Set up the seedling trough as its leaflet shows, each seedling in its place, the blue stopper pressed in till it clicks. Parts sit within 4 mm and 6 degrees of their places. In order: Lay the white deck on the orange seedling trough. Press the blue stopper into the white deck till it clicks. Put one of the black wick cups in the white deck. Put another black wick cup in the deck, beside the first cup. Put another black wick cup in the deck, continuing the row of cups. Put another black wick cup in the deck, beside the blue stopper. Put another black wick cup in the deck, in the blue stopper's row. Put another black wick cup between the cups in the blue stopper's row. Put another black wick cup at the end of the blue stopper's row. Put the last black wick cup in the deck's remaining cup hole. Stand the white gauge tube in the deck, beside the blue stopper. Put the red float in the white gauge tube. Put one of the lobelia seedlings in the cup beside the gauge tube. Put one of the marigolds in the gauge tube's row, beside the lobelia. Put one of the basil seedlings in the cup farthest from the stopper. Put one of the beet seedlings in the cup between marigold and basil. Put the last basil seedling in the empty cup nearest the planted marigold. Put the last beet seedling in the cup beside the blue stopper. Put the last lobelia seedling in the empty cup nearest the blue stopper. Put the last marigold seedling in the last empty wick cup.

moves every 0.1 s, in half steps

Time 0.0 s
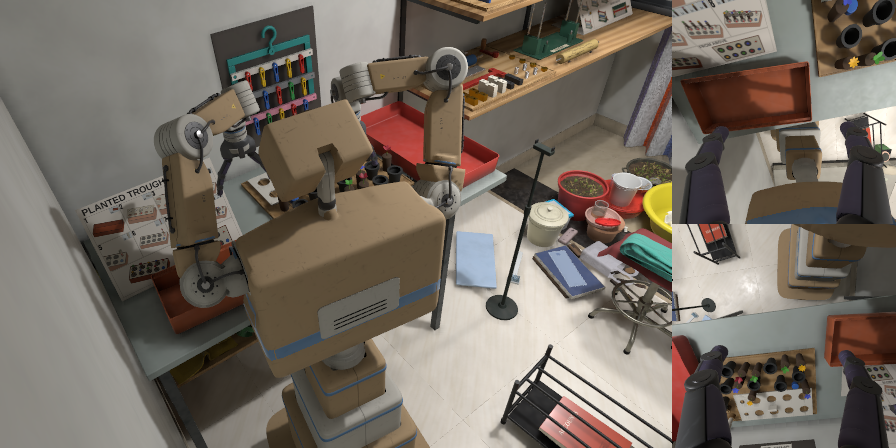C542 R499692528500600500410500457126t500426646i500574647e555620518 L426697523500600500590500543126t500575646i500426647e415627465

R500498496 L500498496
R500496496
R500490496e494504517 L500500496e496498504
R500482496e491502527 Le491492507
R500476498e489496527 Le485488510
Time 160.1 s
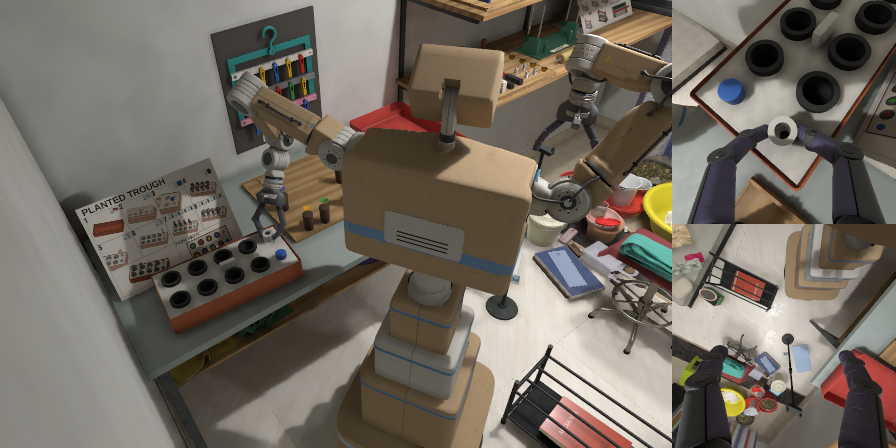C542 R642684525500600500410500544126t500426646i500574647e664617475 L432757535483583446405502532026t500520646i500478647e432648556

Lt500505500i500495500
Lt500508500i500493500
Li500496500
hold
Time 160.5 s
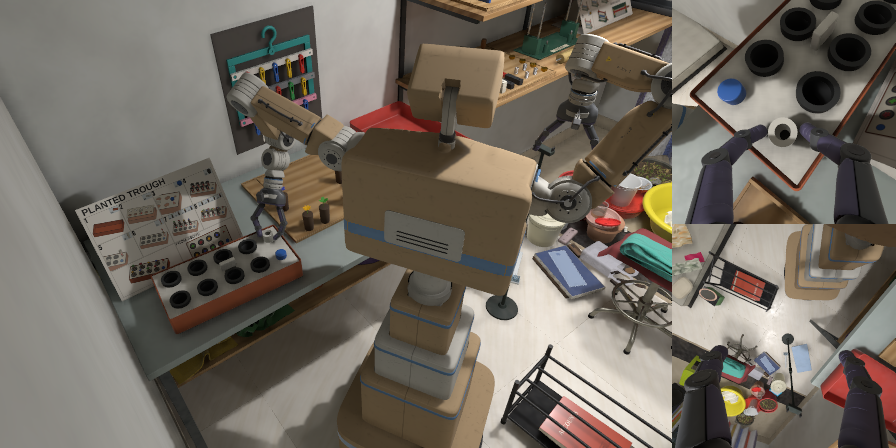C542 R642684525500600500410500544126t500426646i500574647e664617475 L432757535483583446405502532040t500528646i500472646e432648556

L500496498t500501500
L500486498
L500472498502502500500
L500460500502506500500
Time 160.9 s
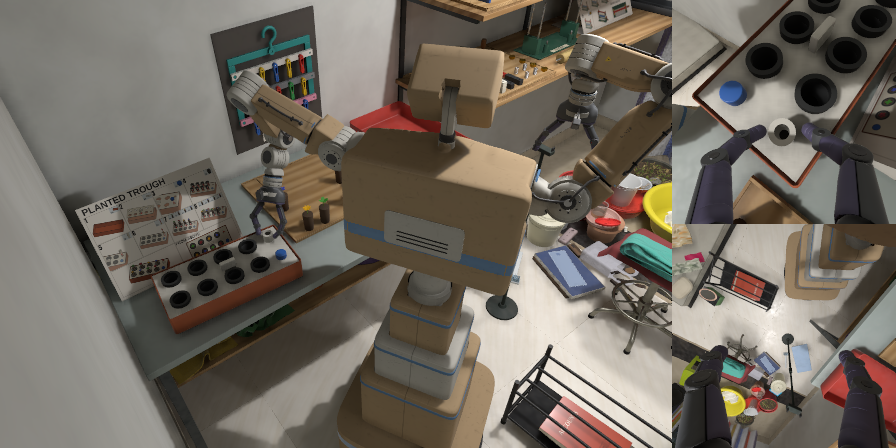C542 R642684525500600500410500544126t500426646i500574647e664617475 L431755535483583446405502533041t500529646i500472646e433645555

L494454505500514500500t500495500i500505500
L489460513500526500500
L484470522500534500500t500495500
L483472524500536500500t500499500i500501500
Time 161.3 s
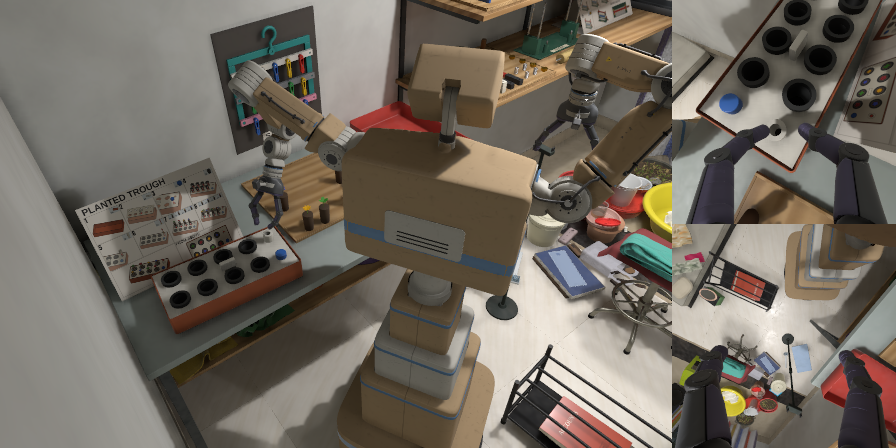C542 R642684525500600500410500544126t500426646i500574647e664617475 L429746539474583451413502549032t500524646i500476646e436639554

L482474522500538500500t500496499i500506499
L482476522500538502500t500499500i500501500
L483478524502538500500t500494499i500509498
L481478524502538500500t500500501i500501500
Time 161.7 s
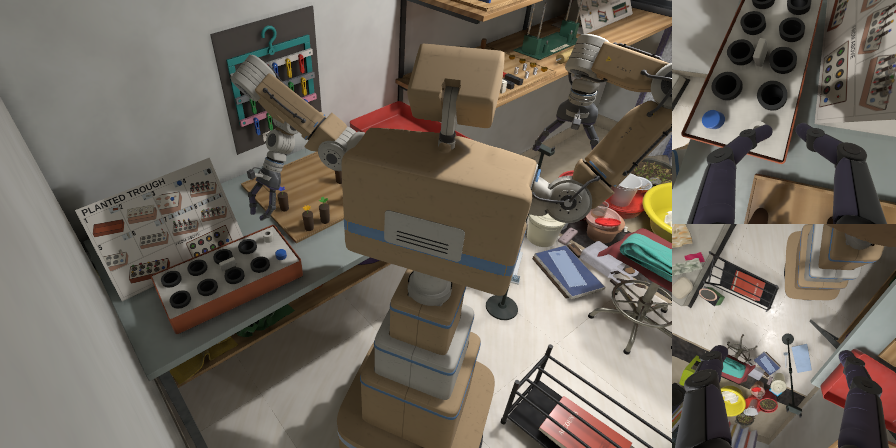C542 R642684525500600500410500544126t500426646i500574647e664617475 L425742545462583460429502571025t500521646i500479646e438635554

L481480524502538500500t500494499i500509498
L481482526500538502500t500502500i500497501
L481482526500538502500t500502500
L481482526502538500500
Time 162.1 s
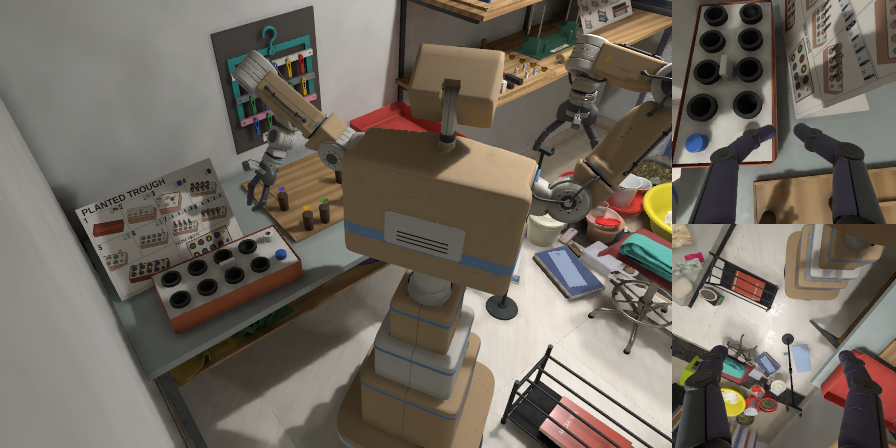C542 R642684525500600500410500544126t500426646i500574647e664617475 L420738551452583473452501588022t500520645i500482646e440632552

L479484527502538500500
L479486529502538500500
L481486528502538500500
L481486530502538502500
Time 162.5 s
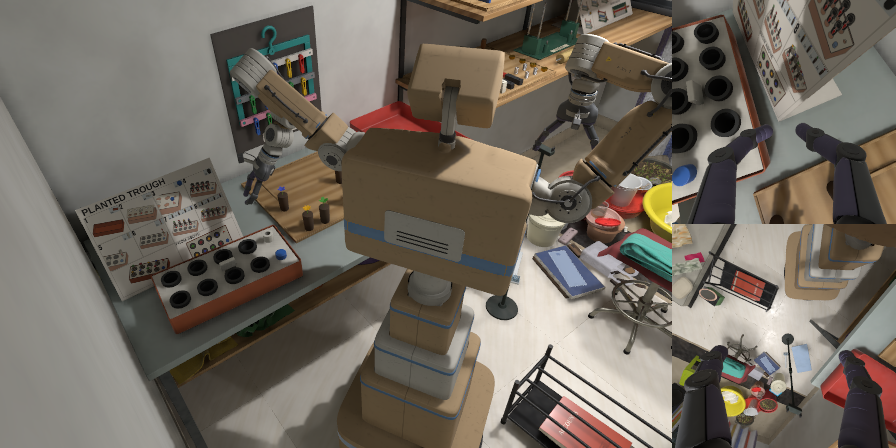C542 R642684525500600500410500544126t500426646i500574647e664617475 L415735558447584488479501598026t500522646i500479646e440628547

L482488532502538502500
L480490533500538500500
L480492533500538500500
L480492536502538500500
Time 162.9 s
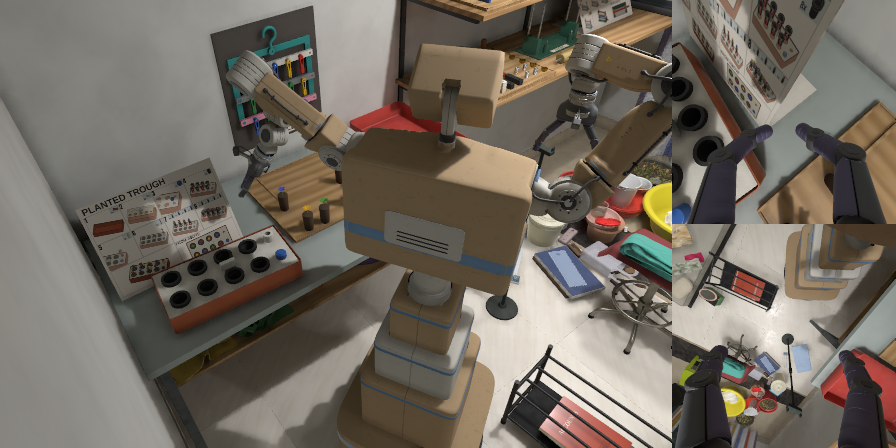C542 R642684525500600500410500544126t500426646i500574647e664617475 L411734566445584503507501600026t500522646i500479646e438628540

L482492538502538500500
L482494540502538500500
L485496544502538502500
L487500546502538502500
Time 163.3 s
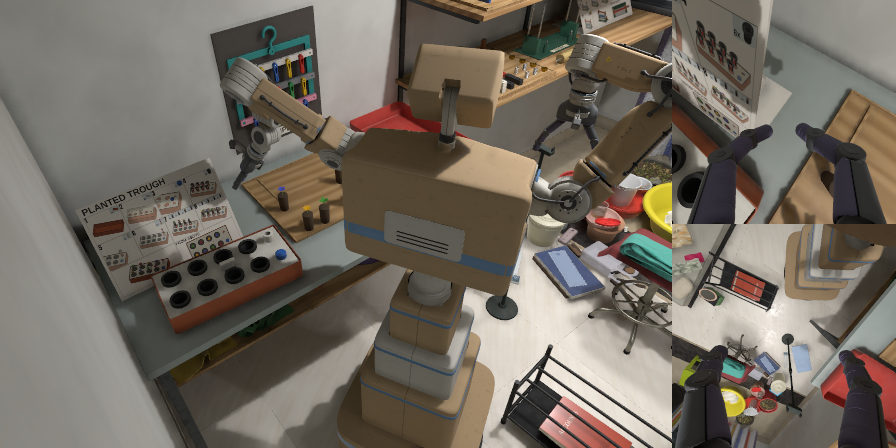C542 R642684525500600500410500544126t500426646i500574647e664617475 L407733576448583519534500594026t500522646i500479646e435629533

L489506548502538504500
L491520549505538507500
L493532549509536509500
L498542553511536511500
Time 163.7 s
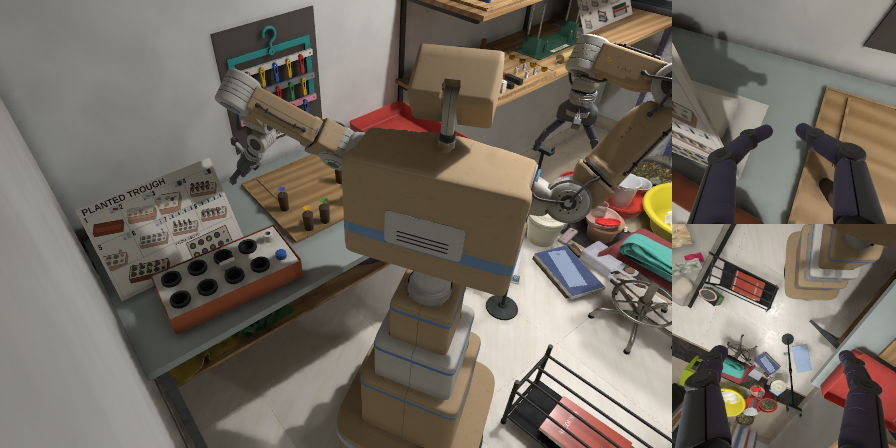C542 R642684525500600500410500544126t500426646i500574647e664617475 L405737586451581532555500583026t500522646i500479646e431635531

L503544558514536513500
L510536569511534511500
L519524582509532509500
L533512593507530505500
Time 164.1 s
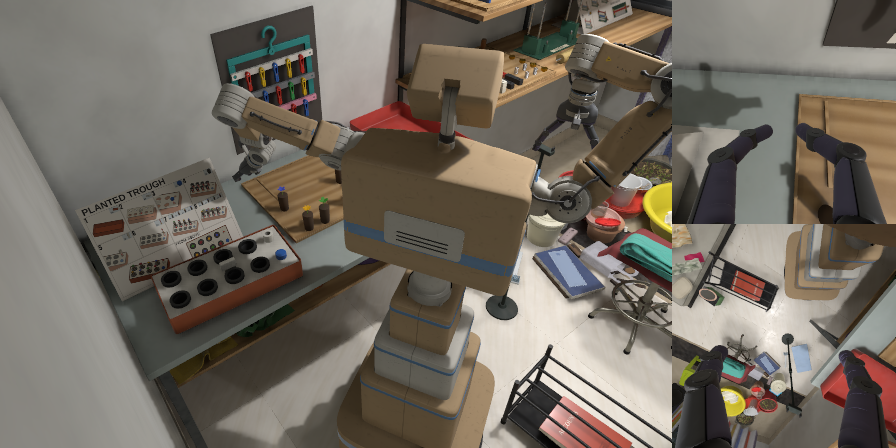C542 R642684525500600500410500544126t500426646i500574647e664617475 L406746603457574552576500565026t500522646i500479646e426646536

L545502594504526502500
L559496590502524500500
L566494583500522500500
L573494578500520498500
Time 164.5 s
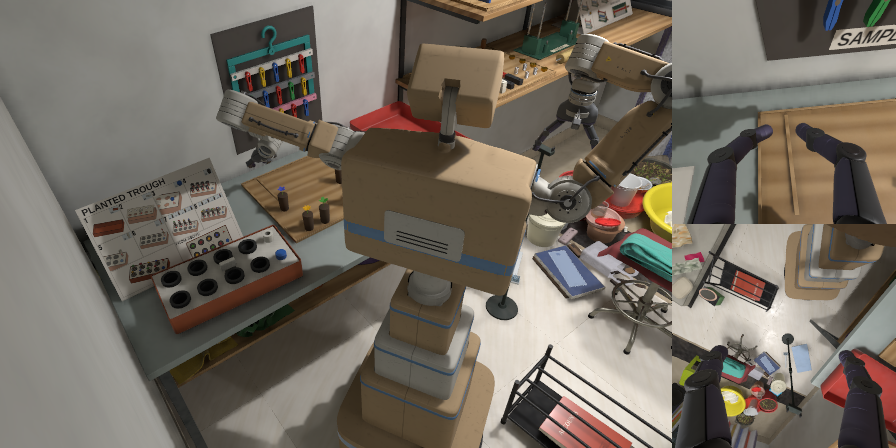C542 R642684525500600500410500544126t500426646i500574647e664617475 L418747623466573559587500550026t500522646i500479646e425654545

L579494574498520498500
L582494567498518498500
L588492565498516498500
L589492560498514498500
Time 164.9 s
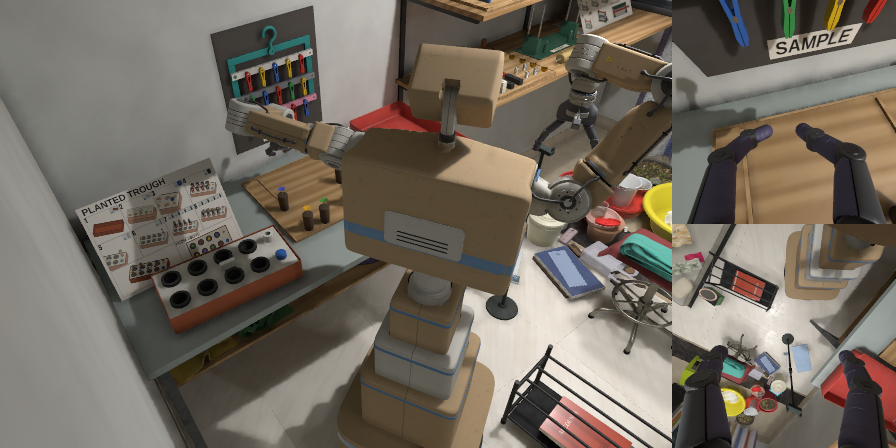C542 R642684525500600500410500544126t500426646i500574647e664617475 L436746639476575562593499538026t500522646i500479646e427665554

L591492556496512498500
L595490554494510499500
L598488551494510499500e554570570
L598490549492508499500
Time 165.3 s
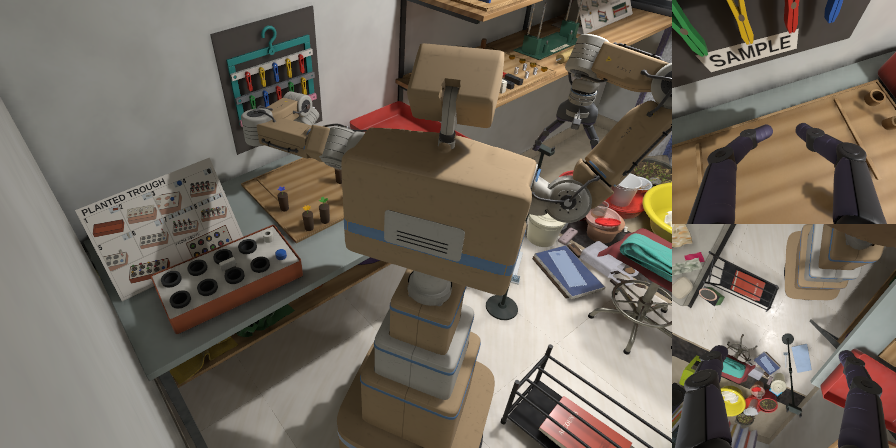C542 R642684525500600500410500544126t500426646i500574647e664617475 L455745651482578560595499530026t500522646i500479646e434680567

L600488549492508499500
L598488545492506497500
L597486543490504497500
L601484543488504497500
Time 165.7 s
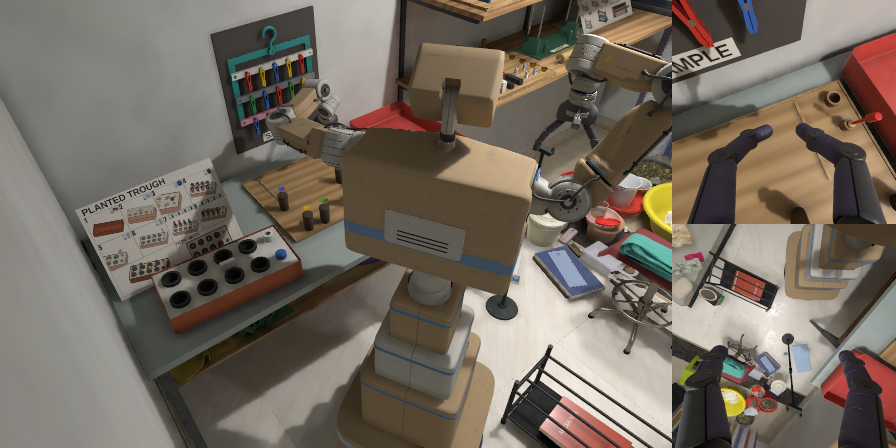C542 R642684525500600500410500544126t500426646i500574647e664617475 L477743662487582555597499525026t500522646i500479646e452687582

L601484543488504497500
L603484543488504497500
L599484539486502498500
L582484533488500497500
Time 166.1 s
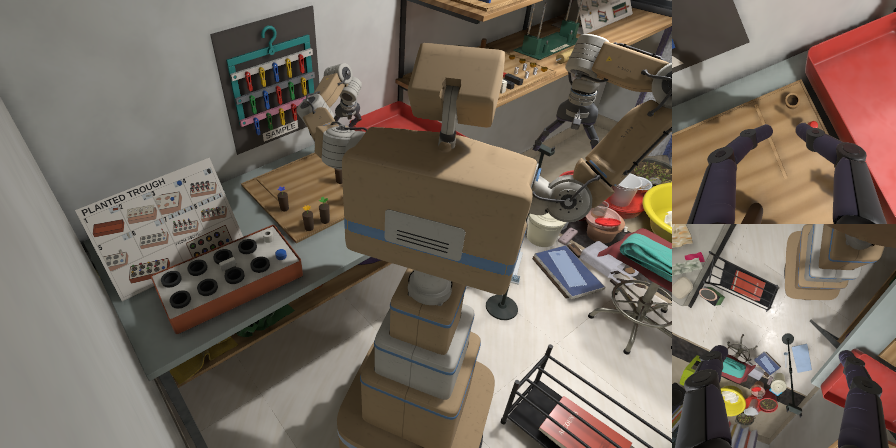C542 R642684525500600500410500544126t500426646i500574647e664617475 L498741671490588546597499523026t500522646i500479646e477683594

L561488523492500499500
L529500511
L508512501
L496512496
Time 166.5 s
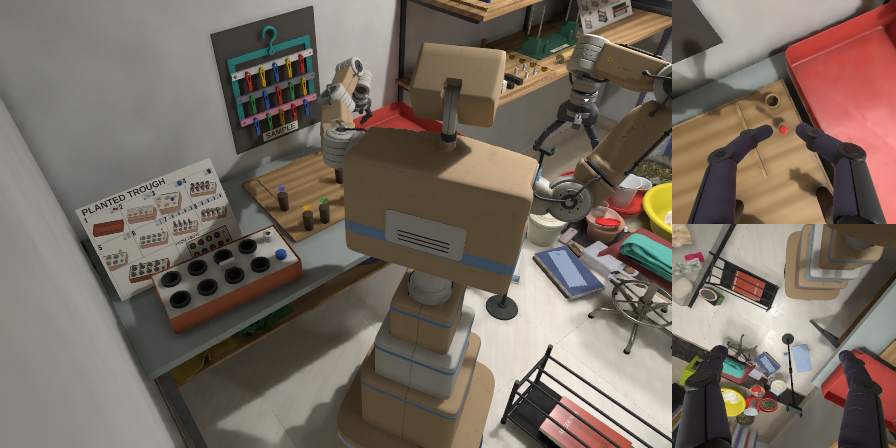C542 R642684525500600500410500544126t500426646i500574647e664617475 L506742675490590542597500523026t500522646i500479646e490678596

L498506496
hold
L500498496500500500500
hold
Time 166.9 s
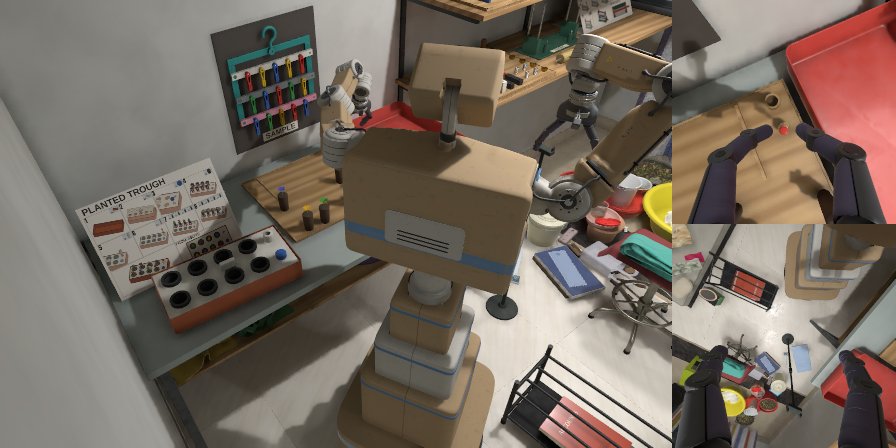C542 R642684525500600500410500544126t500426646i500574647e664617475 L506743675490590542597500523026t500522646i500479646e489679596

hold
hold
hold
L499496492
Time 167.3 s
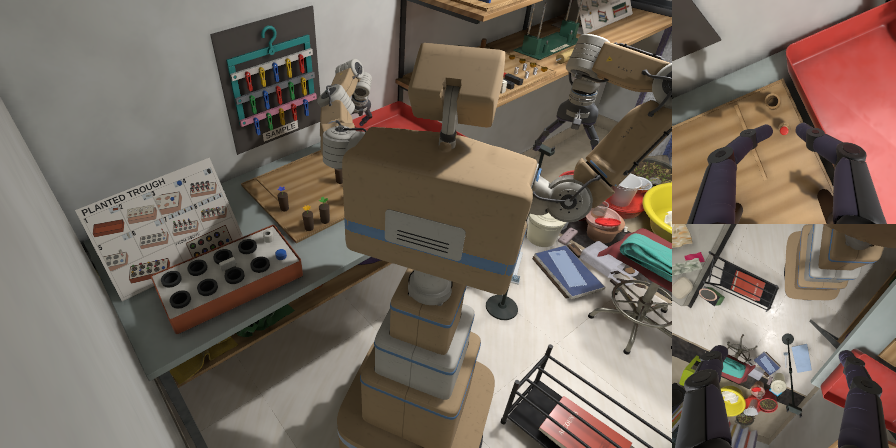C542 R642684525500600500410500544126t500426646i500574647e664617475 L506743675490590542597500523026t500522646i500479646e489679596

hold
hold
L499500494
L501512494
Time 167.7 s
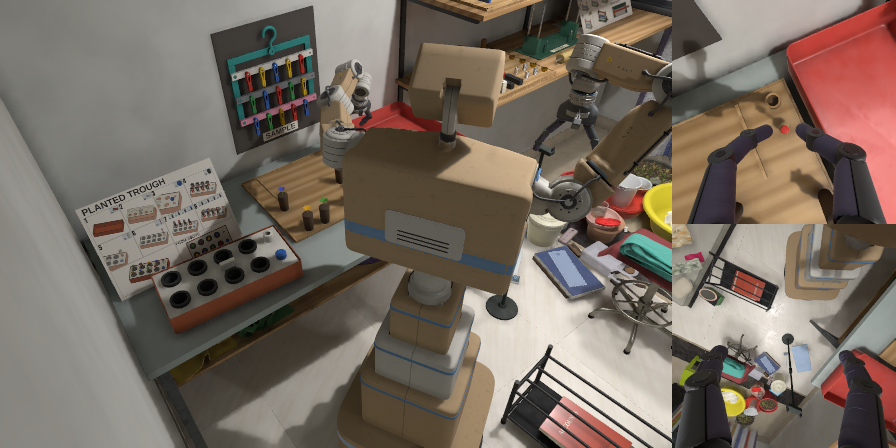C542 R642684525500600500410500544126t500426646i500574647e664617475 L506743675490590542597500523026t500522646i500479646e489679596

L501526492
L501532492
L499532494t500496500i500504500
L500526496
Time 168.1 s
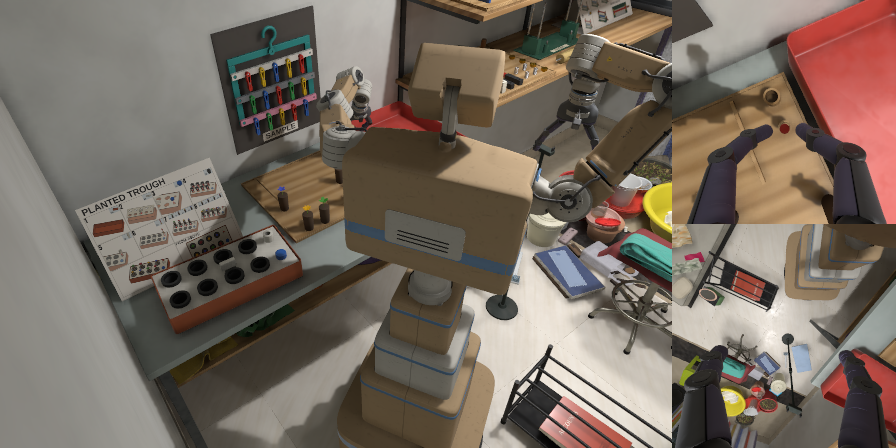C542 R642684525500600500410500544126t500426646i500574647e664617475 L506750674490590542597500523025t500521646i500480646e488683596

L502516496t500496500i500504500
L502506496t500496500i500504500
Lt500496500i500504500
Lt500496500i500504500
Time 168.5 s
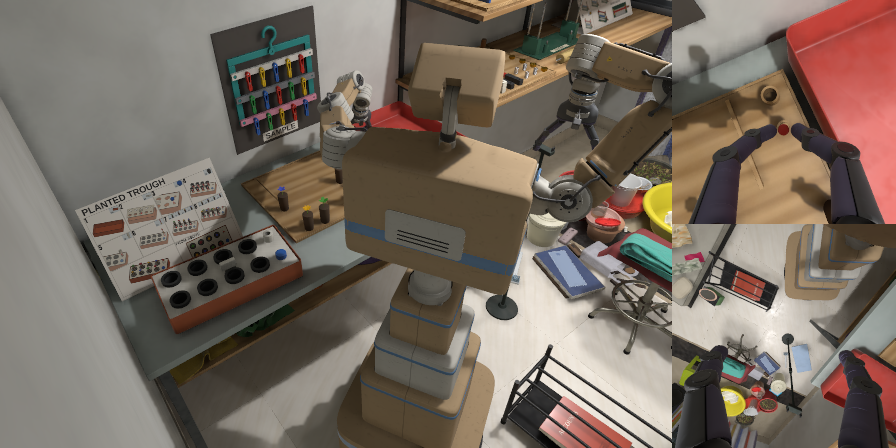C542 R642684525500600500410500544126t500426646i500574647e664617475 L506753674490590542597500523016t500516646i500484646e489685596

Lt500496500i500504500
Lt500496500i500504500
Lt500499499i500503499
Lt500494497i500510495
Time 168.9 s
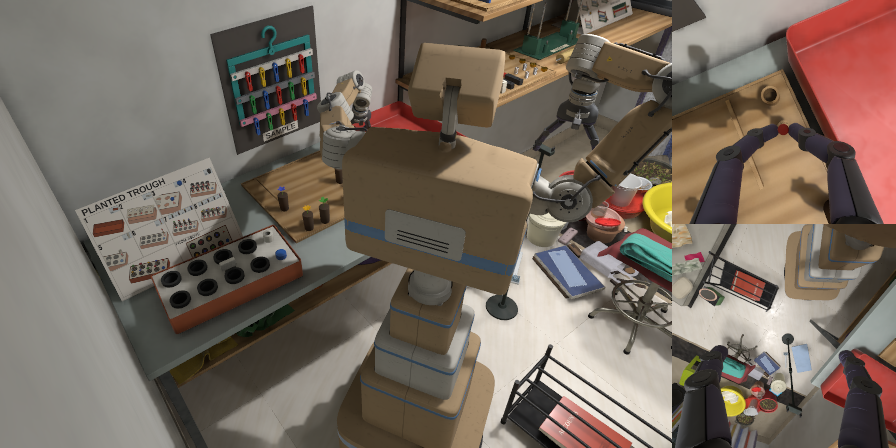C542 R642684525500600500410500544126t500426646i500574647e664617475 L506753674490590542597500523010t500513646i500486647e489685596

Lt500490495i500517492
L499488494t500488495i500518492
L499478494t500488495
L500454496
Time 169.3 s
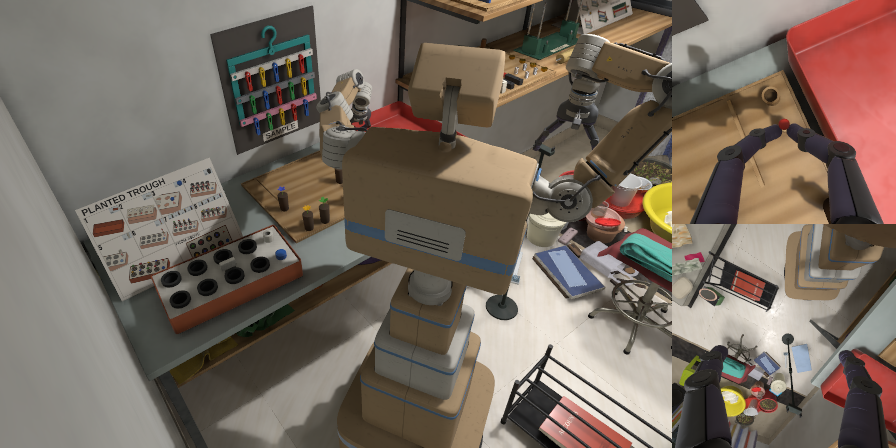C542 R642684525500600500410500544126t500426646i500574647e664617475 L506751674490590542597500523004t500511645i500490645e488684596

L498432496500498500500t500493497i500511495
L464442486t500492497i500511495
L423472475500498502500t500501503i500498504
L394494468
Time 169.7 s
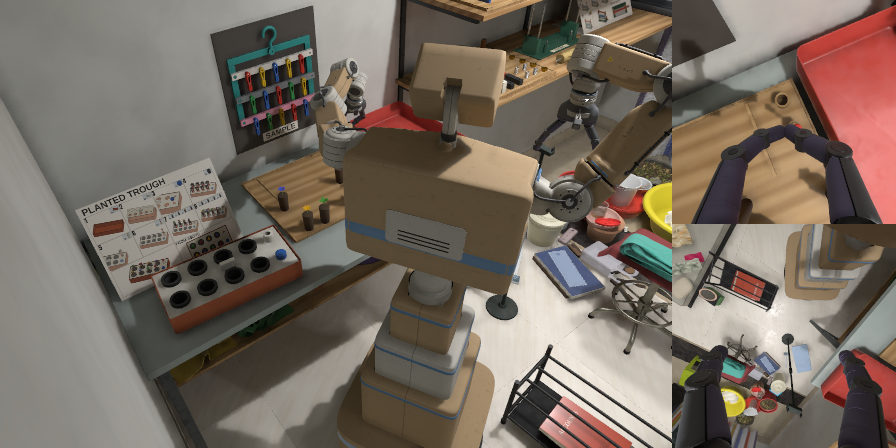C542 R642684525500600500410500544126t500426646i500574647e664617475 L499741672489590543597500524000t500507644i500495644e480680595

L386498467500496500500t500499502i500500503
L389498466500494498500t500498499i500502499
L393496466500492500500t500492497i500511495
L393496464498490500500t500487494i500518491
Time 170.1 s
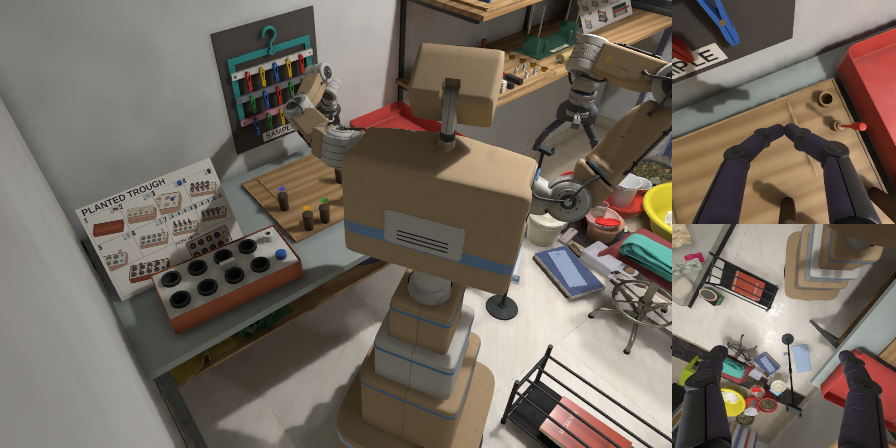C542 R641684525500600500410500544126t500426646i500574647e664617475 L477741667488590543596500527000t500508646i500494647e461682588

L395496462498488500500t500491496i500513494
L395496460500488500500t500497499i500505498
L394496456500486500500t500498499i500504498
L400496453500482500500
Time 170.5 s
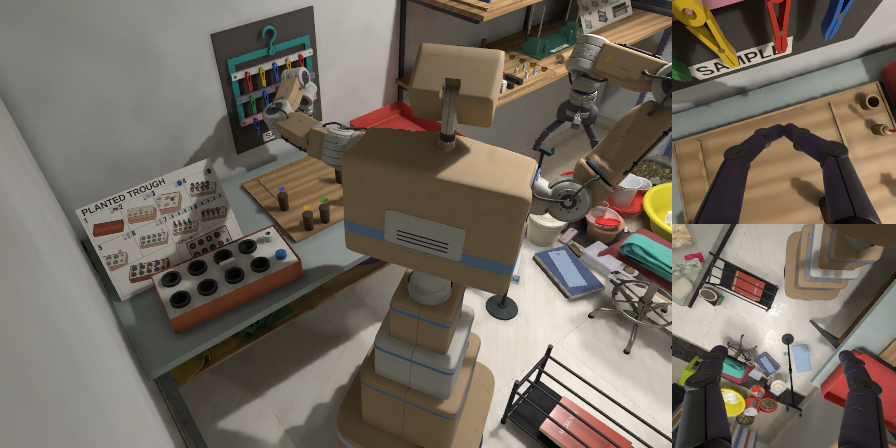C542 R642684525500600500410500544126t500426646i500574647e664617475 L452741658484590541593500536000t500507646i500494646e446681579

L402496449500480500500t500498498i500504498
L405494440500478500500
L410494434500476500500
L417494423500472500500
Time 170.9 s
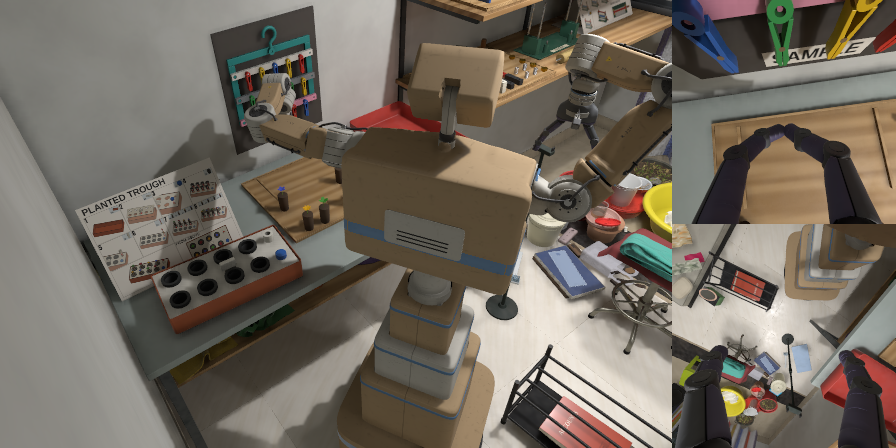C542 R642684525500600500410500544126t500426646i500574647e664617475 L431741646478590538586500551000t500507645i500494646e435676568

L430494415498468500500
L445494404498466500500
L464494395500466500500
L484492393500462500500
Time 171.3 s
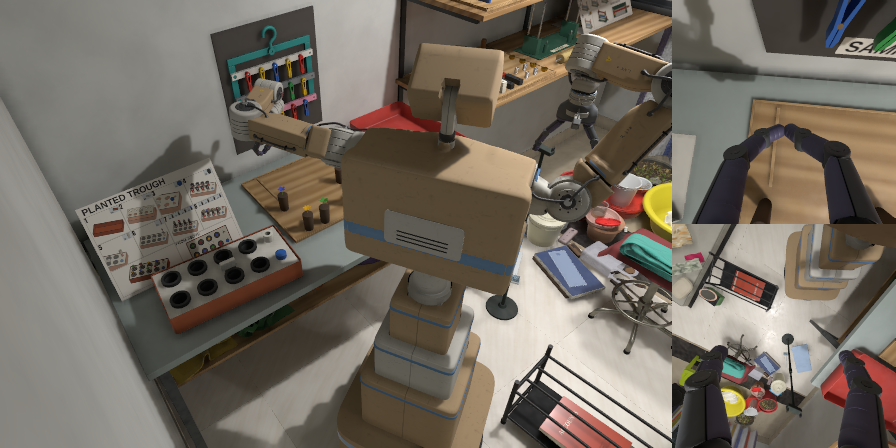C542 R642684525500600500410500544126t500426646i500574647e664617475 L419740626469589532571500570000t500508645i500494646e427666554

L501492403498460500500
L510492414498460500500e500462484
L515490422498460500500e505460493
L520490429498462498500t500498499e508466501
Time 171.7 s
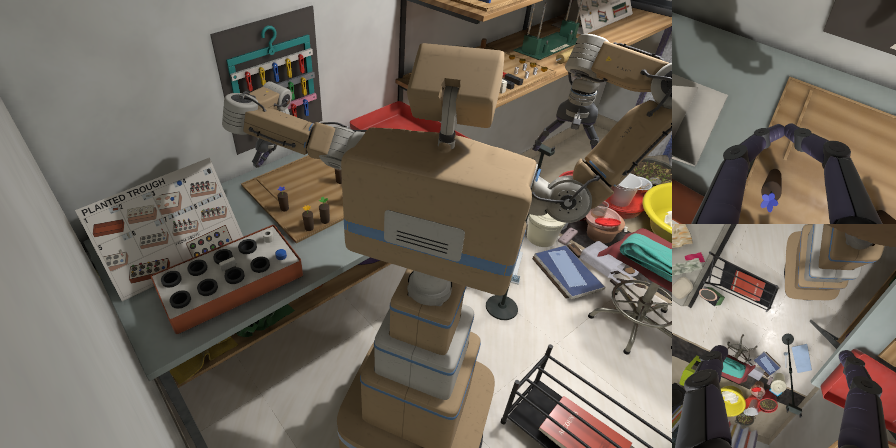C542 R642684525500600500410500544126t500426646i500574647e664617475 L420739607461589522549500587000t500508645i500494646e426657548

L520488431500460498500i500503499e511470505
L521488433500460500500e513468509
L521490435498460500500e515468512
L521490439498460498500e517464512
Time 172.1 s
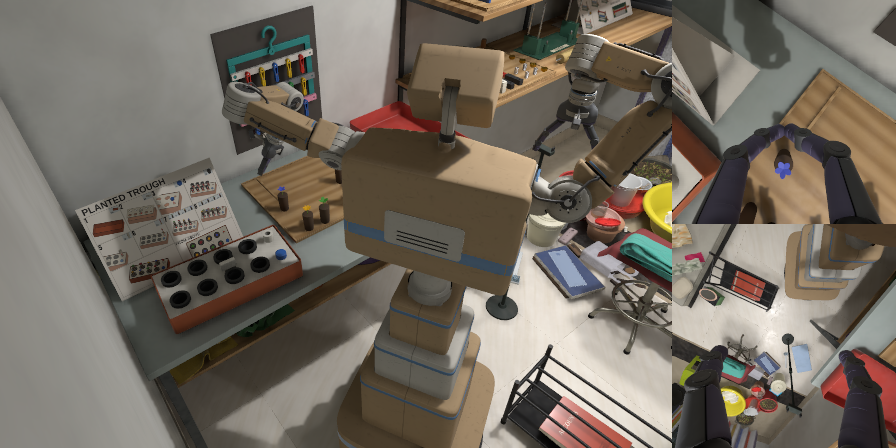C542 R642684525500600500410500544126t500426646i500574647e664617475 L424737593456589510522500598000t500508645i500494646e428649549

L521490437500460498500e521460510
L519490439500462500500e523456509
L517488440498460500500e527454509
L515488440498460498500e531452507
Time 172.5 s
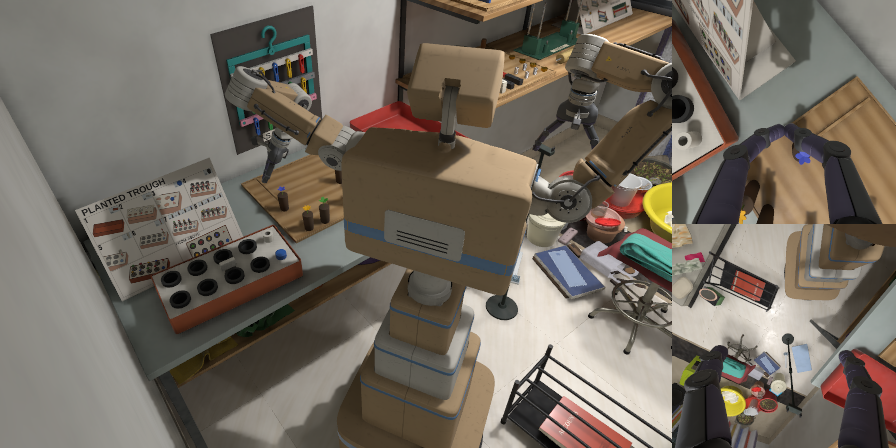C542 R642684525500600500410500544126t500426646i500574647e664617475 L428735580455589497493500600000t500508645i500494646e434640551

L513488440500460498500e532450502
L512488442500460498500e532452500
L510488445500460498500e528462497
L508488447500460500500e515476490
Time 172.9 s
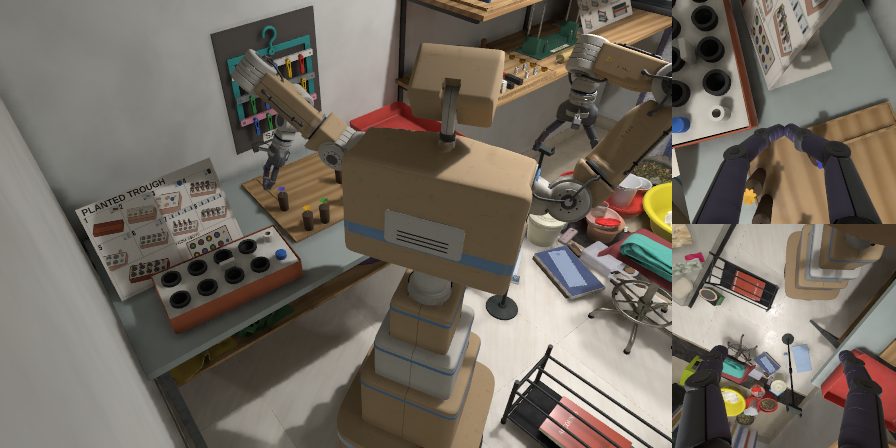C542 R642684525500600500410500544126t500426646i500574647e664617475 L430733568458590484465500594000t500508645i500494646e440630550

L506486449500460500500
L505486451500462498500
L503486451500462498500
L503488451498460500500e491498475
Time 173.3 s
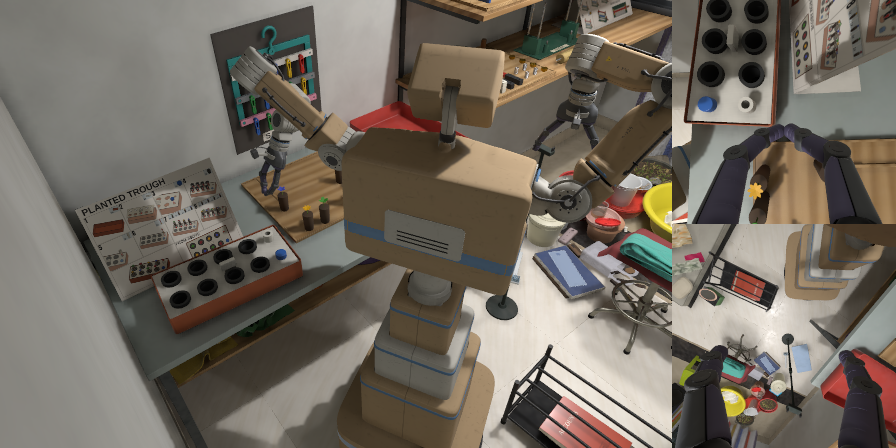C542 R642684525500600500410500544126t500426646i500574647e664617475 L431731557465590474439500580000t500508645i500494646e440627545

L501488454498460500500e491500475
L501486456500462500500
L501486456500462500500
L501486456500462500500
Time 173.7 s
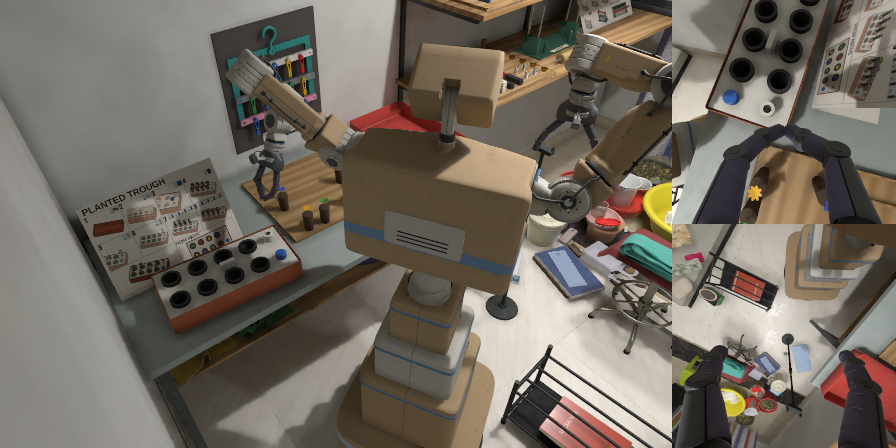C542 R642684525500600500410500544126t500426646i500574647e664617475 L432729549472590466422500562000t500508645i500494646e439625538

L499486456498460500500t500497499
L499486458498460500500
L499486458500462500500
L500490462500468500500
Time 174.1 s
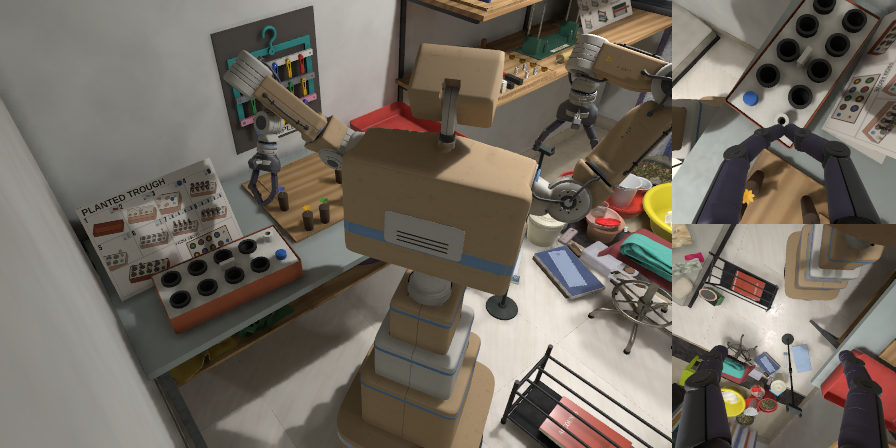C542 R642684525500600500410500544126t500426646i500574647e664617475 L432727540484590459407500536000t500507645i500494646e439623531

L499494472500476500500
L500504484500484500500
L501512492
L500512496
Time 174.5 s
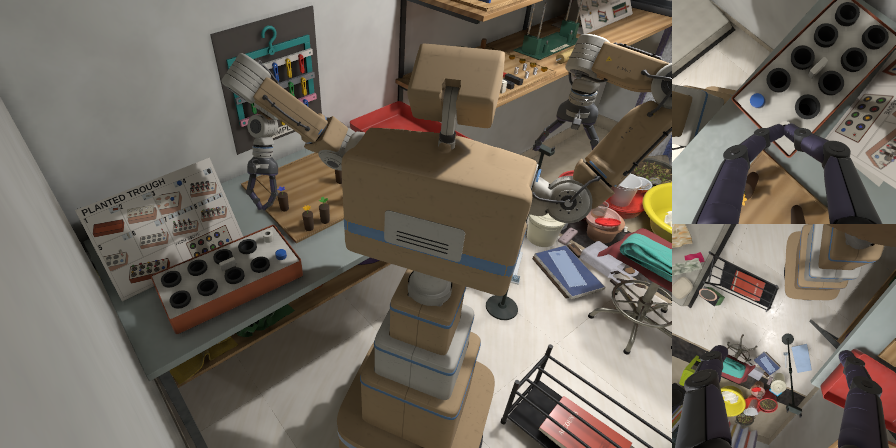C542 R642684525500600500410500544126t500426646i500574647e664617475 L432727535491590457402500521000t500507645i500494646e439624528

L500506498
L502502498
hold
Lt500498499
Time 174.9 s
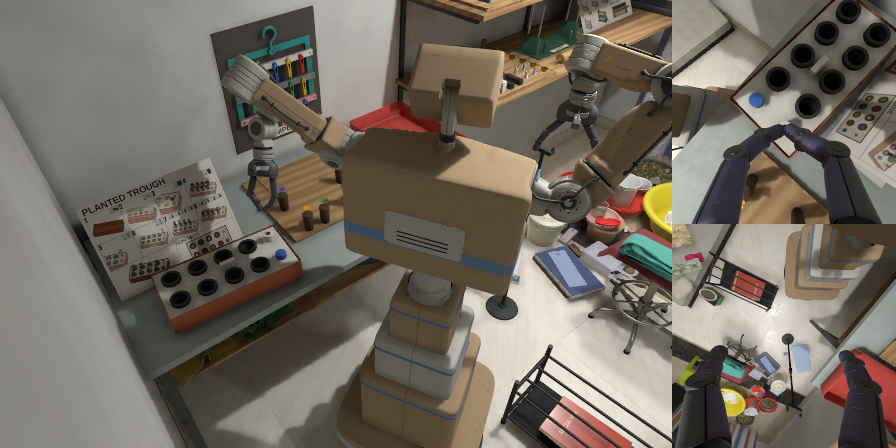C542 R642684525500600500410500544126t500426646i500574647e664617475 L432729535491590457402500522000t500507645i500494646e438625529

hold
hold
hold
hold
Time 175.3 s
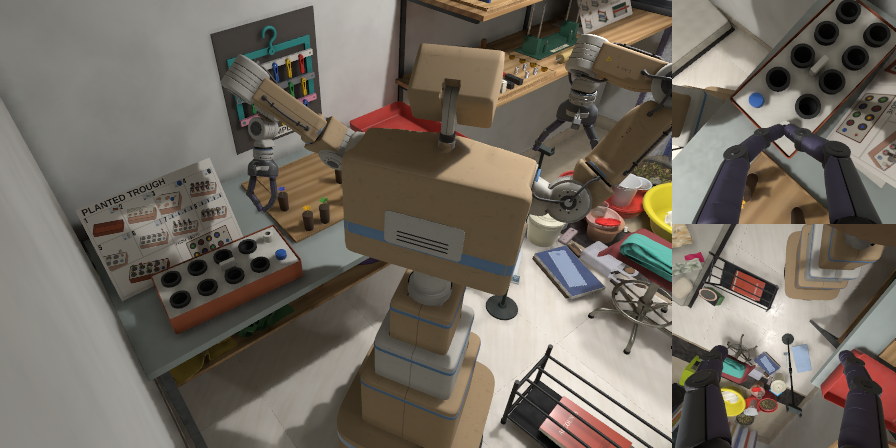C542 R642684525500600500410500544126t500426646i500574647e664617475 L432729535490590457402500522000t500508645i500494646e438625529

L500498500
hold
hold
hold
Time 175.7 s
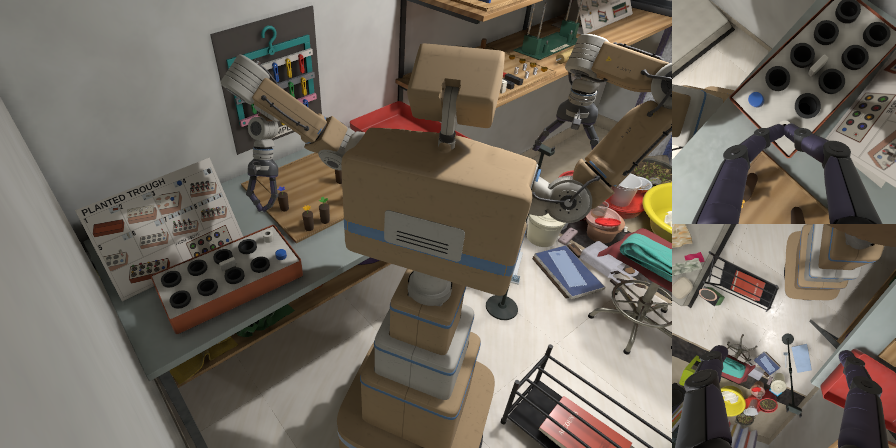C542 R642684525500600500410500544126t500426646i500574647e664617475 L432729535490590457402500522000t500508645i500494646e438625530

L500498500500504500500t500498499
L498498502500510500500t500504500i500496500
L494500505500518500500t500512500i500487500
L491502509500524500500t500515501i500484501
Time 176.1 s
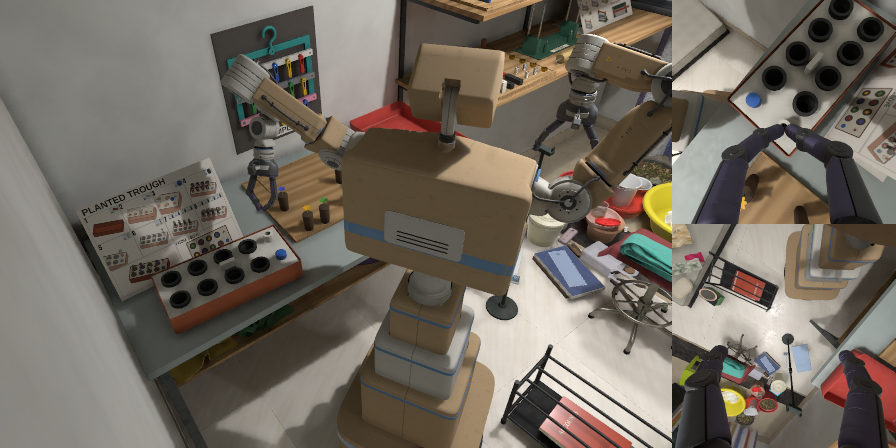C542 R642684525500600500410500544126t500426646i500574647e664617475 L431729536487590457404500529004t500512645i500491646e438625531

L487502514500532500500
L486502516500536500500t500505500i500493500
L484504518500538500500t500501500
L484504518500538500500
